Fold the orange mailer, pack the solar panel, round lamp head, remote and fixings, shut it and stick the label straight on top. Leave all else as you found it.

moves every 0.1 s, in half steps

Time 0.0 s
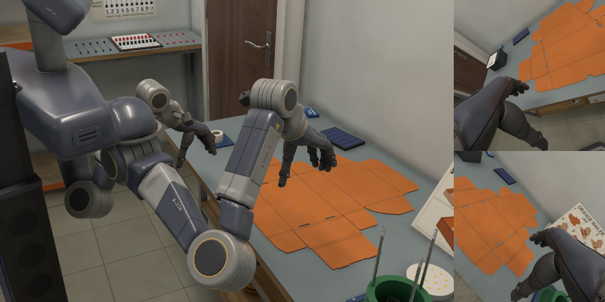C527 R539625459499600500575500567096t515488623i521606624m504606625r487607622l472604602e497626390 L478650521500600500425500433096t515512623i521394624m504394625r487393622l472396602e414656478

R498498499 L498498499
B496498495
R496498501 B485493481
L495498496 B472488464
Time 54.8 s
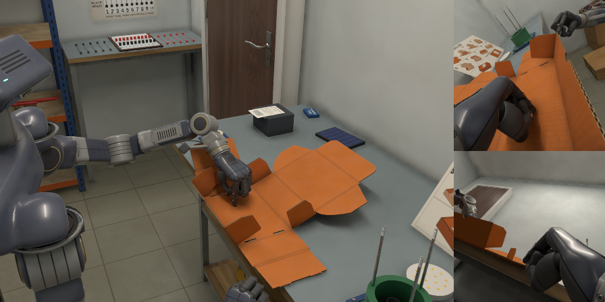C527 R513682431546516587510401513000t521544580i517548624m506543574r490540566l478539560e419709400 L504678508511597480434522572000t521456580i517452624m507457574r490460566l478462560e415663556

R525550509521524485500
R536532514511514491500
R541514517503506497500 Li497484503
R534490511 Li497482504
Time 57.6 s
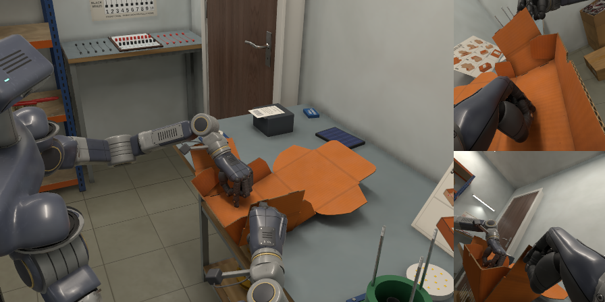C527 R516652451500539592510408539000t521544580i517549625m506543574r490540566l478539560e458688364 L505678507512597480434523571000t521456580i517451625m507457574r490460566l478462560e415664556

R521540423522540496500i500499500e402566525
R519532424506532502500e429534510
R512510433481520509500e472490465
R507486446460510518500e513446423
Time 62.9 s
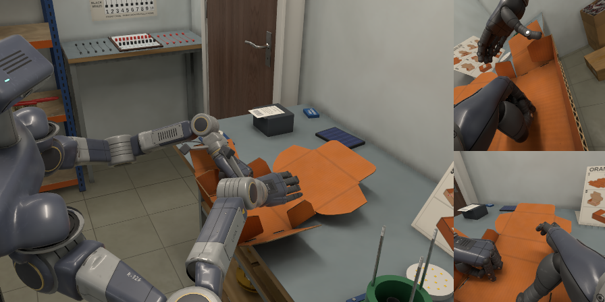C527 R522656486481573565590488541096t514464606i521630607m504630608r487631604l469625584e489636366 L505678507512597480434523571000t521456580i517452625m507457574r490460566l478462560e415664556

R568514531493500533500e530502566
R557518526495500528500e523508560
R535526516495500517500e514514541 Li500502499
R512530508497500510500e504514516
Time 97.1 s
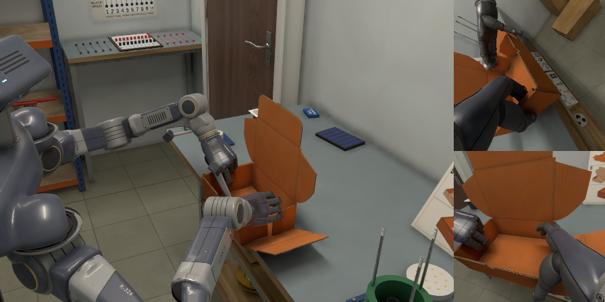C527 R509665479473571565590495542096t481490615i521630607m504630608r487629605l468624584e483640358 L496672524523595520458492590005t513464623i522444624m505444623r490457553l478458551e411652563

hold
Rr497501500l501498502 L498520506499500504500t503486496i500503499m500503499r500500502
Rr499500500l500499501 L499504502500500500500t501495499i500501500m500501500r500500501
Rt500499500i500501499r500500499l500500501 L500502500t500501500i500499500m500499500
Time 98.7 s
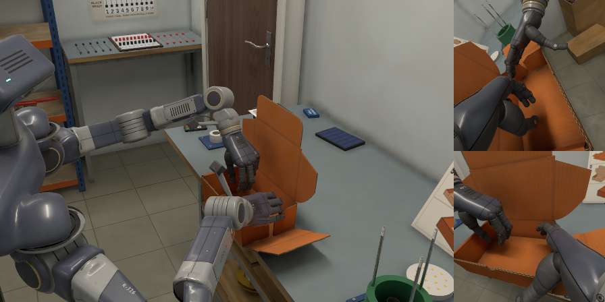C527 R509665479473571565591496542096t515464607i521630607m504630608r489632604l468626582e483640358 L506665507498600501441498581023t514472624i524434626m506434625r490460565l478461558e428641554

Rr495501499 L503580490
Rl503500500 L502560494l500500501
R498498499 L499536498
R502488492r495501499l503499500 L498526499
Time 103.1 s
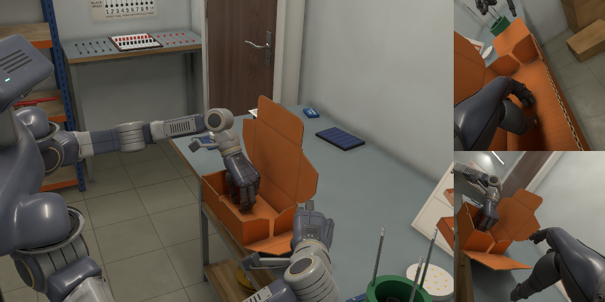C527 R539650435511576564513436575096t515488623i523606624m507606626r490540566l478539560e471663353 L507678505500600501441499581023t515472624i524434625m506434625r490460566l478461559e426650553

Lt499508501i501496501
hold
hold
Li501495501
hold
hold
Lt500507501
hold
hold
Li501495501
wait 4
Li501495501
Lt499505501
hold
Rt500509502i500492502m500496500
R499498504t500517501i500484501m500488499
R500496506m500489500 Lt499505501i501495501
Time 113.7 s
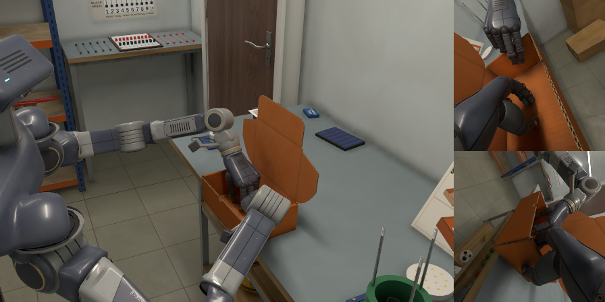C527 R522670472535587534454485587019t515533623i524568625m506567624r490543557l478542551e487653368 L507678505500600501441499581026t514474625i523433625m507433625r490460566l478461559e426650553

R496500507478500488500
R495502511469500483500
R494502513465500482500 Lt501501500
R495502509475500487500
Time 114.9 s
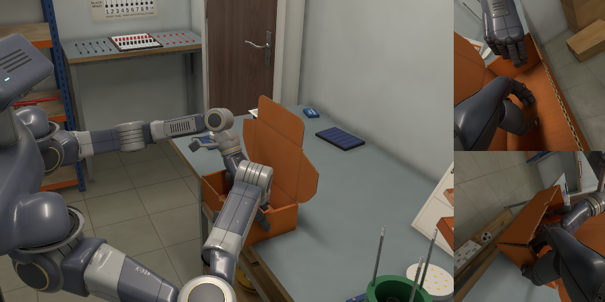C527 R521671473547587511454514588017t515532623i523566625m506563623r490540561l479539555e492639374 L507677505500600501441499581026t515474625i524433626m506434625r490460566l478461559e426650553

Rt504532485i499484495m500487495r500501497l500501498
Rl500501498
R495498505t503530486m500491497 Lt502498500i500501500
R495498503r500501499l500501499
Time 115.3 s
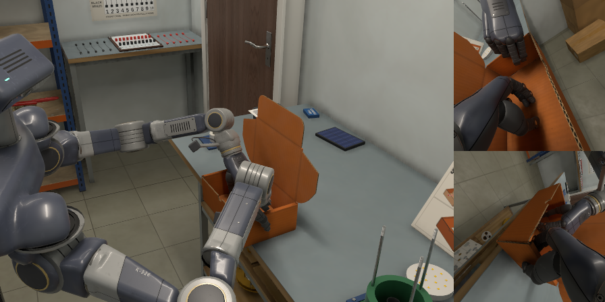C527 R522671472547587511454514588004t516538622i523558623m506557622r490541557l478541552e492639374 L507677505500600501441499581026t515474625i524433625m506433625r490460566l478461559e426650553

R498498499505500504500t503529486l500501499 Lt502497500
R498498499516500509500m499491496r500501499
R498496499522500512500i498490497m499490495r499501499
R499496498523500513500 Lt501497499i500502500
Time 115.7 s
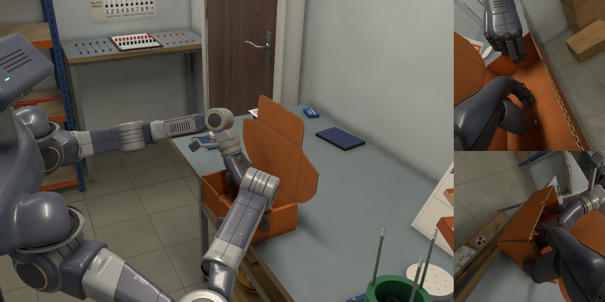C527 R522671471543588519454503589004t515539622i523558624m506558623r490542556l478542551e490645371 L507677505500600501441499581026t515474625i524433626m506433625r490460566l478461559e426650553

R501496498523500513500e484538481
R500496500523500513500
R500496500516500509500t504526486m500487493r500501499 Li500502500
R498494501508500502500 Lt501498500
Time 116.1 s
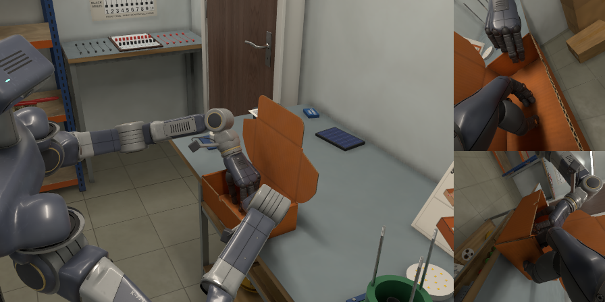C527 R522671471535588533454485588003t514541622i523559624m506560624r490543556l478542551e487652368 L507678505500600500441500581023t516472624i524434625m506434625r490460566l478461559e426650553

hold
R497494503502500501500
Lt500499500
hold
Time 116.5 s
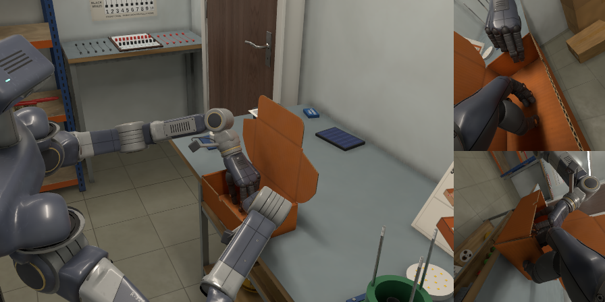C527 R522671471535587534454484588003t515541622i523559624m508560624r490543556l478542551e486653367 L507678505500600500441500581023t516472624i524434625m506434625r490460566l478461559e426650554

hold
R496494505486500498500t503522489i498491496
R496494505470500496500t502519492i499493497m498488494 Lt500499500
R498494508464500496500t502516494i499494498m498490495 Lt499500500
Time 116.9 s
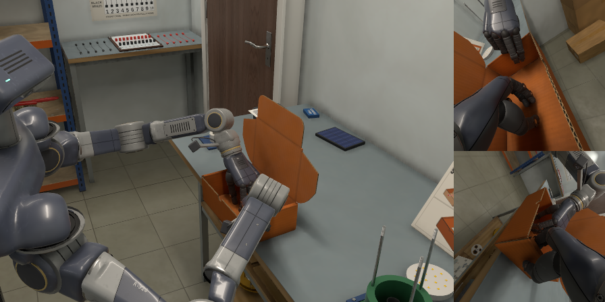C527 R522671471536591521454498589004t515540622i523559624m507559623r490543556l478542551e489647370 L507678505500600500441500581023t516472624i524434626m506434625r490460566l478461559e426650554

R498496506466500497500t501514494i499495498
R499504502477500502500t501514494i499496498m499493496e516460531 Lt500501500
R502514501488500507500t501513494m499494497
R503520497493502509500t501512495i500496499m499495498
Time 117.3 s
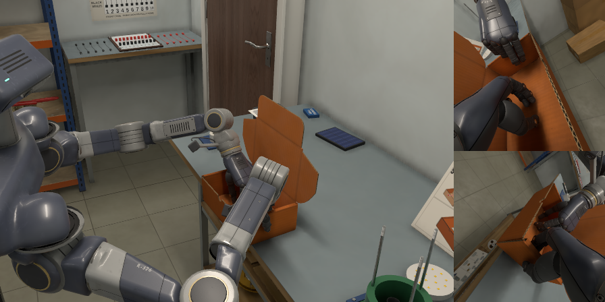C527 R522671471534594508454510588005t515539622i523560624m506559622r490543556l478542551e493638377 L507678505500600500441500581023t515472624i524434626m506434625r490460566l478461559e426650553

R503528497493502509500 Lt499501500
R505534497493500511500t501511496i500496499
R505538495493500511500t502512496i499495498m500497500 Lt500502500i500502499
R506538493493502509500 Lt500502501
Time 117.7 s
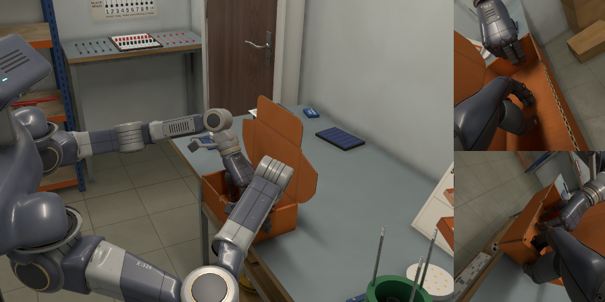C527 R522672472530595506453510588005t514537623i523558624m506557622r490543553l478542551e494639379 L507678505500600500441500581023t515471624i524433625m506434625r490460566l478461559e426651553

Rr500500502
Lt500503501
Li500500501
Lt500505501
Rt503513495 Li500498500m500501500
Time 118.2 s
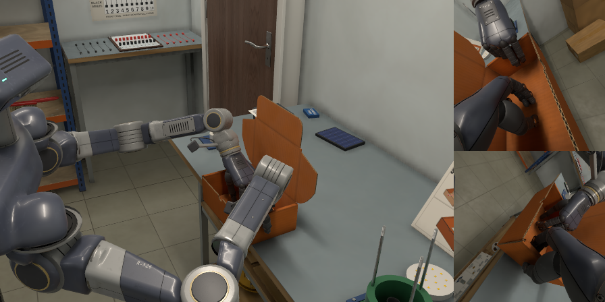C527 R522672472530595505453510588005t514537623i523558623m506557622r490543553l478542551e494639379 L507678505500600501441499581021t514471624i524435625m506433625r490460566l478461559e426650553

Lt501505501i500498500
Lt501506502i500497501
R507532491 L501512504m500501501
R502518494497500503500i500497499 L504494507498494499500t501507502
R499502498499500502500 L509478513496486493500t501508501
R496500499502500501500t503514496i499496499m500497499e499494496 L508470515493474481500t500503500m500499500
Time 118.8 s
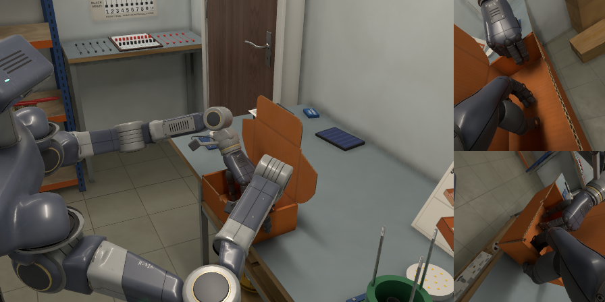C527 R522672471530595505453511588005t514538622i523559624m506558623r490543554l478542551e494638379 L508676507502600499437502578028t515476626i524433626m506434626r490460566l478461559e425650554

Rt502513496i499495499e498496493 L503472518488462474500t500498499i500501499
Rt502513496m500496499 L501478519486454469500t500496499
Rt502513495i499493498m500495498 L503486518485452465500
Rt502514495 L511494513489452464500
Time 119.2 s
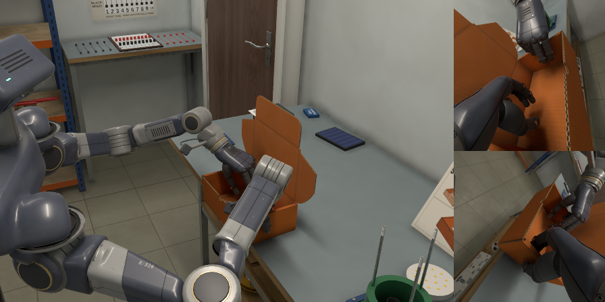C527 R522672471531595505453510588005t514538623i523559624m506558623r490543555l478542551e494637378 L510671511526596494418525552025t515474625i523434625m506433626r490460566l478461559e413658560

Rm500495498 L518500511493450465500
L524502511497450466500
L525504509501454467500
L516502502501470480500
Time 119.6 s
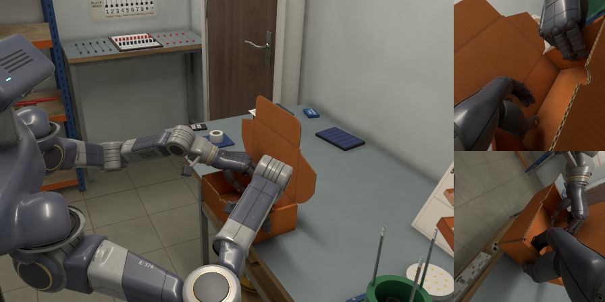C527 R522672471530595505453510588005t514538623i523559624m506558623r490543555l478542551e494638378 L516671513550586505415549520025t515473624i524434625m506433626r490460566l478461559e408671555

L506502502500488492500
L501500502501498498500
hold
hold
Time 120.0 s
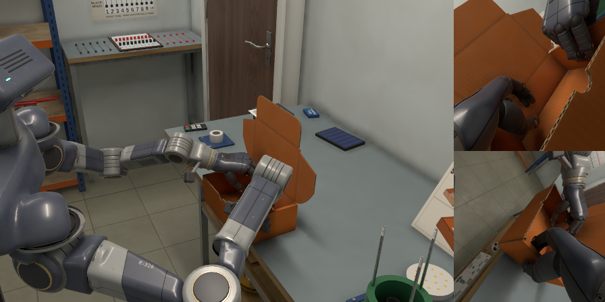C527 R522672471530595505453510588005t514538623i523559624m506558623r490543555l478542551e493638378 L517671514553584507416552515024t515473624i524434625m506434626r490460566l478461559e408673554

hold
Lm500500499 B507503496
B519508490
Lm500499500 B528513485
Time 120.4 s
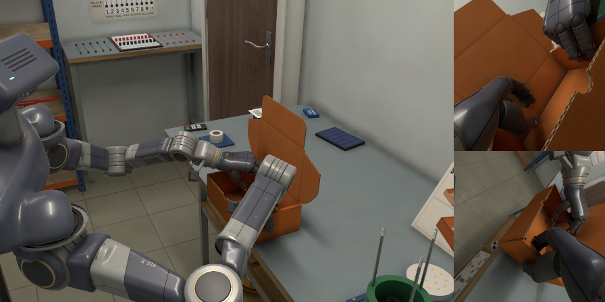C527 R526672472530595505455510589005t515539623i523559624m506558623r490543555l478542551e495638380 L522670515553584507416552517024t515473624i524434625m506435625r490460566l478461559e413673556

B528513485
B519508490
hold
B500500500
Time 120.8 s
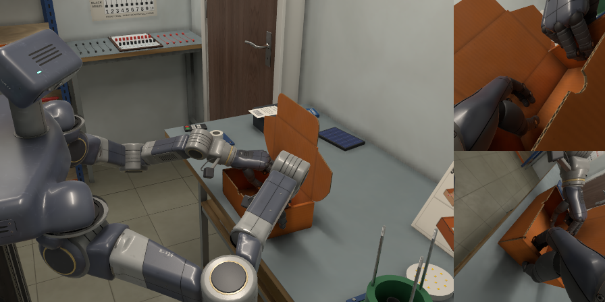C527 R532672476530595504457510590005t515539623i523559625m506558623r490543555l478542551e500637383 L530671518553585505416551519025t515473624i524434625m506433625r490460566l478461559e422673562

B500500499
B502501498
B503502498
Rt500514495m499495498 B504502498
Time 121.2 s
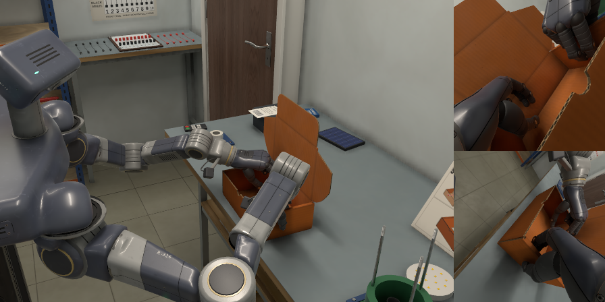C527 R532672475530595504457510590005t515539623i523559625m506558623r490543555l478542551e500638383 L530671517553585505416551520025t515473624i524434625m506433625r490460566l478461559e423673563

L498500499 B505502498
B506503498
B506503497
B507503496
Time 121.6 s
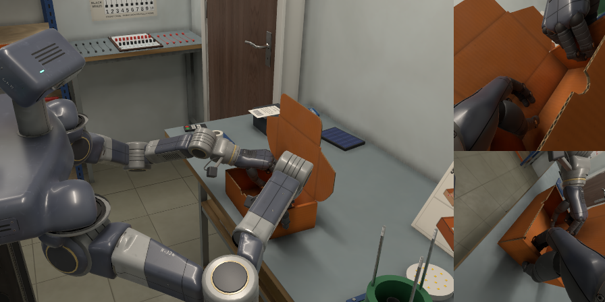C527 R534672476530595504458510590005t515539623i523559625m506558623r490543555l478542551e501638384 L533671518553584504417551520024t515473624i524434625m506434625r490460566l478461559e426673564

B507503496
B508504496
B508504495
B509504495
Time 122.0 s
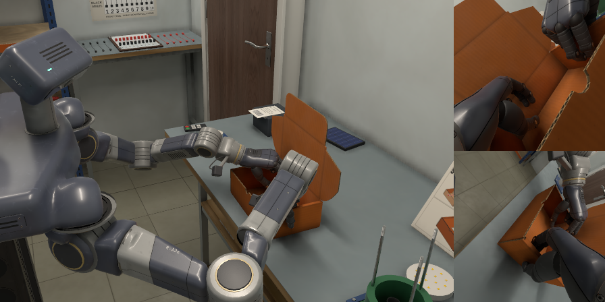C527 R538672477531595503460510591005t515539623i523559625m506558623r490543555l478542551e503638386 L536671519553585504417551522024t515473624i524434625m506434625r490460566l478461559e430673567

B509504495
B509504495
Rt499513495 B509504495
B510504495
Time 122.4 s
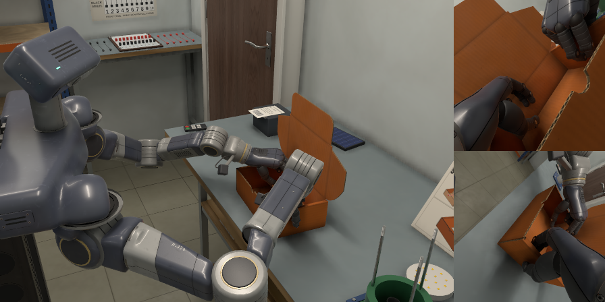C527 R541672478531595503461510592005t514539623i523559625m506558623r490543555l478542551e505638387 L541671520553585503417551523024t515473624i524434625m506434625r490460566l478461559e435673569

B510505495
B509505495
B509504495
B509504495
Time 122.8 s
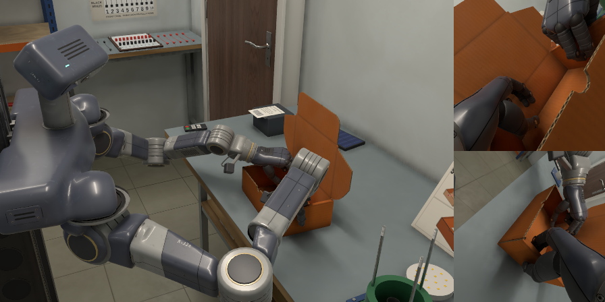C527 R545672479531595502463510592005t514539623i523559625m506558623r490543555l478542551e507638389 L545671521553584502418551524024t515473624i524434625m506434625r490460566l478461559e440673572

B509504495
B509504495
B508504496
B508504496
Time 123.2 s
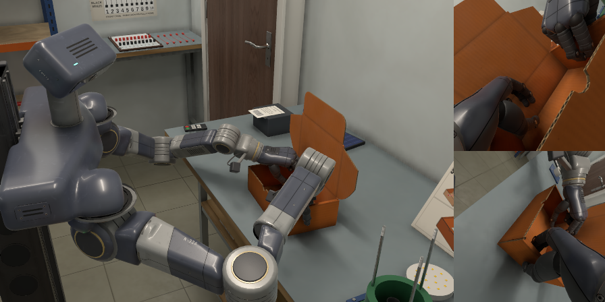C527 R548672480531595502464510593005t514539623i523559625m506558623r490543555l478542551e509638390 L549671522553585501418551525024t515473624i524434625m506434625r490460566l478461559e445673574

B507503496
B507503496
B506503497
B505502497
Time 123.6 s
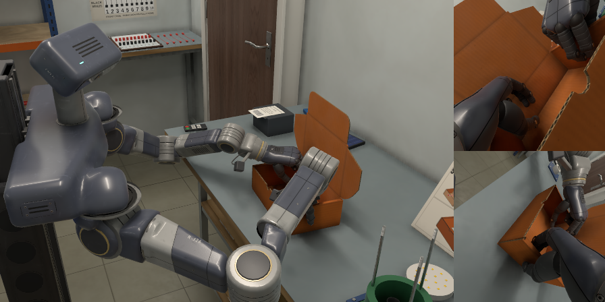C527 R550672480531595501465510593005t514539623i523559625m506558623r490543555l478542551e511638391 L552671523553585501418551526024t515473624i524434625m506434625r490460566l478461559e448673576

B505502497
B504502498
B503501499
B502501499
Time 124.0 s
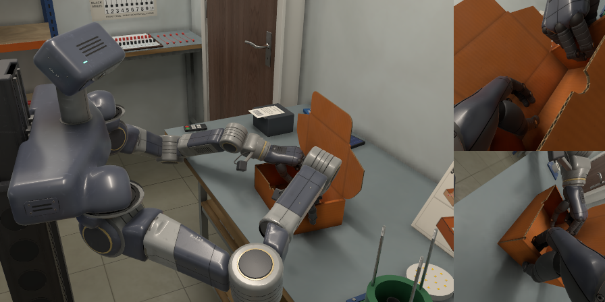C527 R552672480531595501465510593005t514539623i523559625m506558623r490543555l478542551e512638392 L553671523553584500419551527024t515473624i524434625m506434625r490460566l478461559e451673577

B502501499
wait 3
R498500499
hold
hold
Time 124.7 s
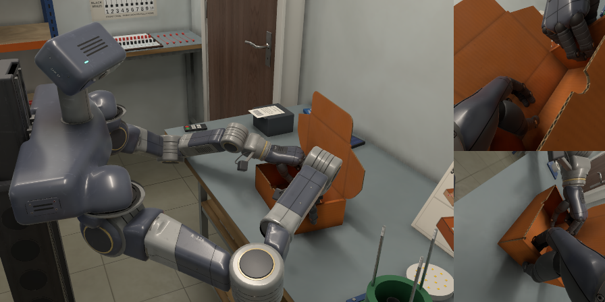C527 R552672480531595501466510593005t514539623i523559625m506558623r490543555l478542551e512638392 L554671523553585500419551527024t515473624i524434625m506434625r490460566l478461559e451673577

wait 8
Rt498513495i500492497
hold
hold
hold
hold
Le500480515
L498498499e502454530
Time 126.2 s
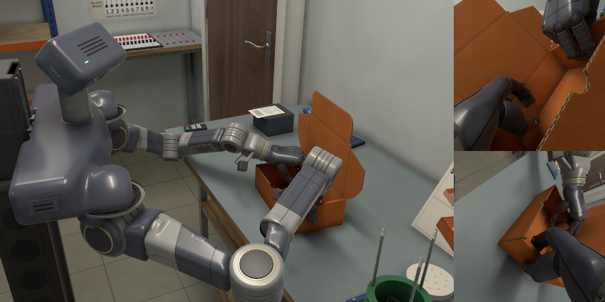C527 R552672480531595501466510593005t514538623i524559624m506558623r490543555l478542551e512638392 L554671523554584500419551527024t515473624i524434625m506434625r490460566l478461559e451672578

Le503440536
R498498499 Le503434534
Le505432528
Le504432524
